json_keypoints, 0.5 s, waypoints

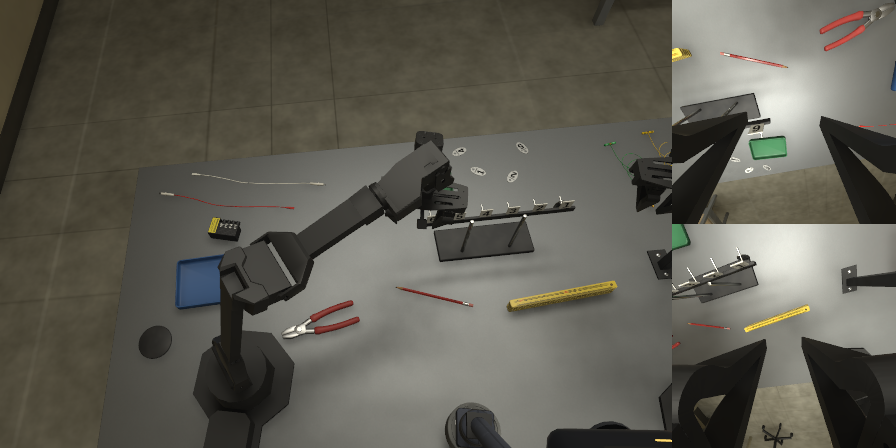R 346 -257 313, -4 10 -99, -2 -100 -10, 32. L 331 135 254, 4 6 -100, 4 100 7, 66. Camera -143 178 1094, 47 11 -87, 11 -99 -7
{"right": {"points": [351.6, -268.8, 432.4, 346.8, -231.3, 315.6, 345.6, -283.0, 310.6]}, "left": {"points": [326.0, 127.7, 373.3, 332.8, 178.3, 256.5, 329.3, 92.6, 250.8]}}

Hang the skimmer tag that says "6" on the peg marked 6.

{"right": {"points": [462.1, -171.6, 338.2, 440.6, -140.5, 221.4, 452.1, -191.1, 217.4]}, "left": {"points": [326.0, 127.8, 373.1, 332.8, 178.4, 256.3, 329.3, 92.6, 250.6]}}
